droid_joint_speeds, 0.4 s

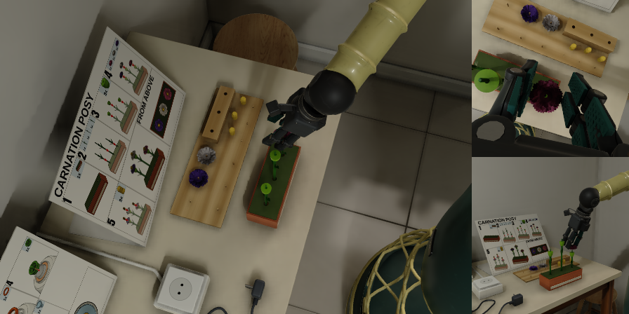R joints 154 39 47 132 -76 -57 74, 588 -116 179, 42 4 -91, 9 -100 0, 45. Torso joints 440. Base. Camera 451 449 1382, 16 -37 -92, -95 -30 -4

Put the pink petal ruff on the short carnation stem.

[-0.03, -0.02, -0.04, 0.03, -0.08, 0.05, 0.06, 0.68, -0.001, 0.000, 0.000, 0.000]
